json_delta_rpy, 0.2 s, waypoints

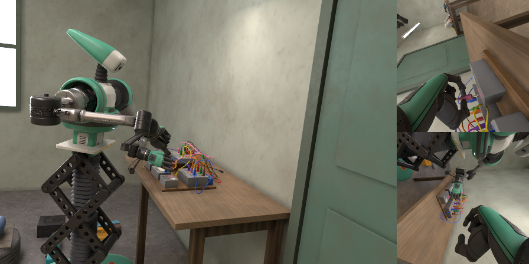R 437 -347 260, 61 40 -68, -46 88 11, 10, tips 17 30 106, 17 65 108, 6 43 74, -10 40 66, -21 39 60. L 411 20 97, 81 48 -34, -54 84 -11, 0, tips 18 -35 107, 24 -55 108, 6 -46 62, -10 -43 56, -22 -42 51. Base. Camera 629 -1524 545, -7 98 -16, 99 9 9

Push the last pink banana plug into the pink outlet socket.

{"right": {"position": {"x": 0.0, "y": 0.0, "z": -0.6}, "thumb": {"thumb_x": -0.4, "thumb_y": -0.8, "thumb_z": 0.0}, "index": {"index_x": -0.2, "index_y": 0.5, "index_z": -0.5}, "middle": {"middle_x": 0.0, "middle_y": 0.2, "middle_z": -0.4}, "ring": {"ring_x": 0.0, "ring_y": 0.3, "ring_z": -0.6}, "little": {"little_x": -0.2, "little_y": 0.4, "little_z": -0.4}}, "left": {"position": {"x": -0.3, "y": 0.9, "z": -1.9}, "rotation": {"roll": 0.0, "pitch": 0.1, "yaw": -0.1}, "grip": 0.01, "thumb": {"thumb_x": 2.9, "thumb_y": -12.6, "thumb_z": -7.0}, "index": {"index_x": -3.2, "index_y": 11.4, "index_z": -7.2}, "middle": {"middle_x": 0.0, "middle_y": 0.4, "middle_z": -0.7}, "ring": {"ring_x": -0.1, "ring_y": 0.1, "ring_z": -0.3}, "little": {"little_x": -0.2, "little_y": -0.9, "little_z": -0.7}}, "base": {"forward": 0.1, "left": 0.2, "turn_left": 0.0}}
